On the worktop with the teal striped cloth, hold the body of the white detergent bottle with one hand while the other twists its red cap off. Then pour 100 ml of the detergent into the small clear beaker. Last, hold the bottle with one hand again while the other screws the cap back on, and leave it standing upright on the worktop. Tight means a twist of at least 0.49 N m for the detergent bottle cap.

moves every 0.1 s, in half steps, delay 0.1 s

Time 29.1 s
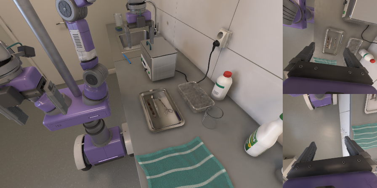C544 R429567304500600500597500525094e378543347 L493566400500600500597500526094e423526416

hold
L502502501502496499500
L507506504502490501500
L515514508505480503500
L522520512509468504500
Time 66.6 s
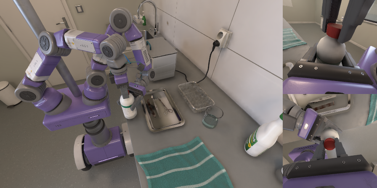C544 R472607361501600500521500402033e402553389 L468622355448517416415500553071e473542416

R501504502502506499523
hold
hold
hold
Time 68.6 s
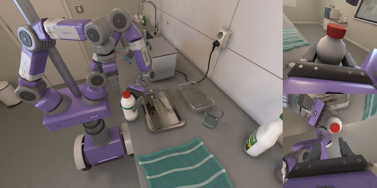C544 R459591362502600500524500403056e385538385 L472621349454517413412500547071e474542414

R448474508e447468503 L556492405500482500500
R469484507e468484503 L558492403500480500500
R486492502 L559494407500480500500
R496498499 L555500414500482500500
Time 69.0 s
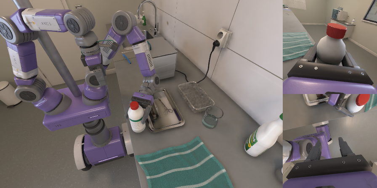C544 R450586364502600500524500403056e377533385 L482620331464517408407500537071e478545412

L541512432500486500500
L529522456500490500500
L515526479
L505524495
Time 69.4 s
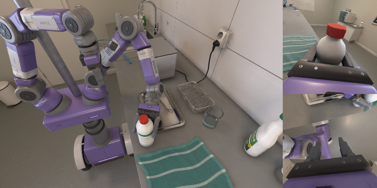C544 R449586364501600500524500403056e377533385 L492623316473517405404500527071e485551408

L501518502
L501510502
hold
hold
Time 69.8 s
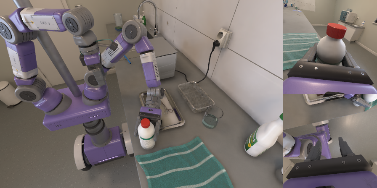C544 R449586364501600500524500403056e377533385 L492626315474517405404500527071e487554407

L498504501502500499523
hold
hold
R500500500
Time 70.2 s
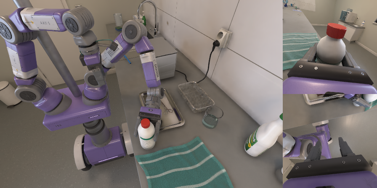C544 R449586364501600500524500403056e377533385 L492626315474517405404500526071e487554407

L500502500
hold
hold
L502500508
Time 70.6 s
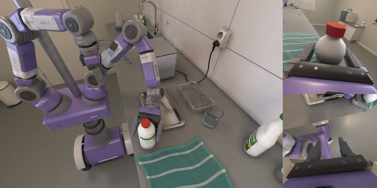C544 R449586364501600500524500403056e377533385 L492627315474518405404500527094e487554407

L505498519
L510492537
L514484550
L514476556
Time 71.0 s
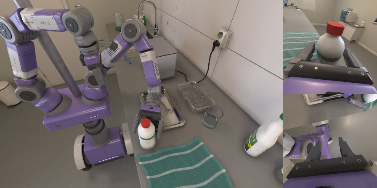C544 R449586364501600500524500403056e377533385 L494625321474518405404500526094e485551410

L514468558
L515460554
L514458548
L510464537
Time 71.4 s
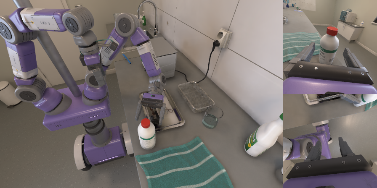C544 R449586364501600500524500403056e377533385 L497618333474518405404500526094e477544412

L506476523
L503488512
L501496504
hold
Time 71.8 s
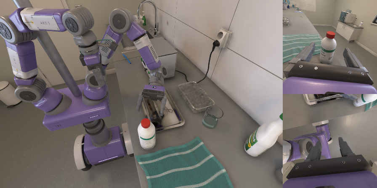C544 R449586364501600500524500403056e377533385 L498613338474518405404500526094e474542413

hold
hold
hold
hold
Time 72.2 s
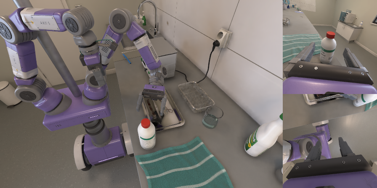C544 R449586364501600500524500403056e377533385 L498613338474518405404500526094e474542413

hold
hold
hold
hold
